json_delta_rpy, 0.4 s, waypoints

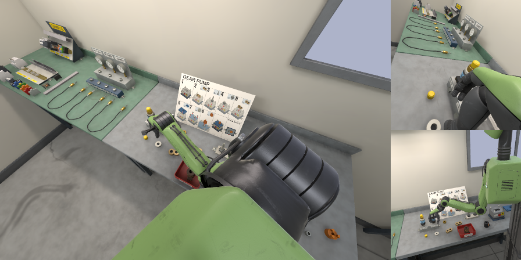R 541 -164 1008, 5 16 -99, 96 -27 0, 47, tips 15 16 124, 24 77 125, 6 77 125, -10 40 65. Head -43 58. Camera 100 -47 1658, 39 -37 -84, -68 -73 0

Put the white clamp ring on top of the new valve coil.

{"arm": {"position": {"x": -6.8, "y": 15.0, "z": -91.9}, "rotation": {"roll": -9.3, "pitch": 3.1, "yaw": 16.2}, "thumb": {"thumb_x": 0.1, "thumb_y": 1.6, "thumb_z": 0.0}, "index": {"index_x": 0.0, "index_y": -0.9, "index_z": 0.0}, "middle": {"middle_x": 0.0, "middle_y": -0.3, "middle_z": 0.0}, "ring": {"ring_x": 0.0, "ring_y": 0.0, "ring_z": 0.1}}, "head": {"pan": 0.1, "tilt": 0.0}}
